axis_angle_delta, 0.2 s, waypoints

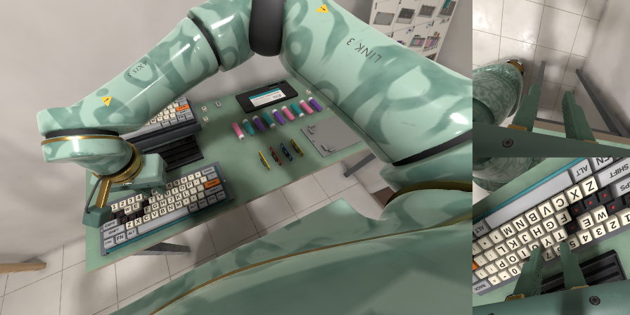R 375 99 57, 0 0 -100, 25 97 0, 23. L 340 452 121, 0 0 -100, 100 1 0, 30. Base. Head -24 60. Camera 178 -26 440, 46 -20 -87, -40 -92 0

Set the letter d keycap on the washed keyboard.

right position: 1.0 -6.6 0.1; rotation: 0.00 0.00 -1.00 19.4
left position: 0.0 0.0 0.0; rotation: 0.88 0.47 0.05 0.1
head: 0.0 -0.1
